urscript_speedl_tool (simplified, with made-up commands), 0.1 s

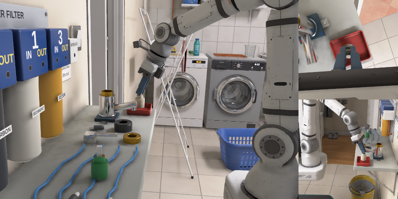R -25 230 1005, -39 91 13, 34 1 94, 9. Camera 311, 1 25 97, 100 -3 0

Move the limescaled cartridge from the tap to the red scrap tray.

speedl(in_tool([-0.017, -0.001, 0.037, 0.00, 0.00, 0.00]), a=5)
rq_move(255)
